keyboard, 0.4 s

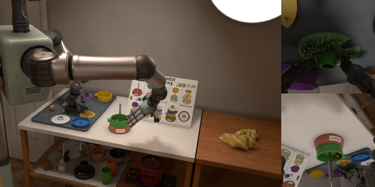R 48 769 1460, -32 84 44, -81 0 -59, 126, tips 0 -75 145, 23 74 147, 0 74 147, -23 74 147. L -402 905 1808, -29 83 47, -86 0 -52, 37, tips 0 28 145, 23 -102 130, 0 -26 147, -23 -103 129. Base. Camera 937, 2 39 92, 100 -6 0

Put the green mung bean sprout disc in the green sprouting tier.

L> x22 thumb 0 -9 -2 index 0 2 2 middle 0 13 -3 ring 0 2 2
